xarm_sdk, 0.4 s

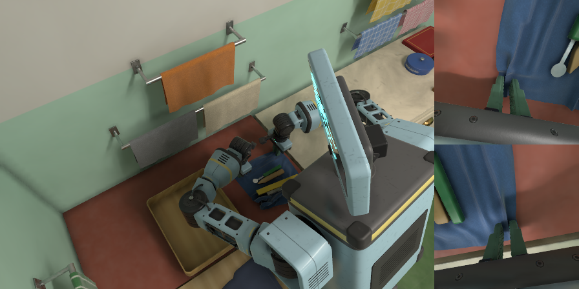R 438 -141 13, 0 1 -100, 99 -10 0, 12. L 460 66 13, 0 0 -100, -100 8 0, 11. Base. Camera -16 511 1220, 45 -32 -83, -61 -79 -3
right.set_servo_cartesian([437.5, -141.5, 13.5, 179.9, -0.5, 84.2])
right.set_gripper_position(92)
left.set_servo_cartesian([460.4, 65.8, 13.5, -179.9, 0.2, -94.5])
left.set_gripper_position(89)
base.move(0.0, 0.0, 0.0)

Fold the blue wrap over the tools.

right.set_servo_cartesian([429.8, -141.0, 9.5, 180.2, 0.0, 84.2])
right.set_gripper_position(46)
left.set_servo_cartesian([453.5, 67.4, 9.6, -180.7, 0.4, -94.5])
left.set_gripper_position(43)
base.move(0.1, 0.1, 0.0)
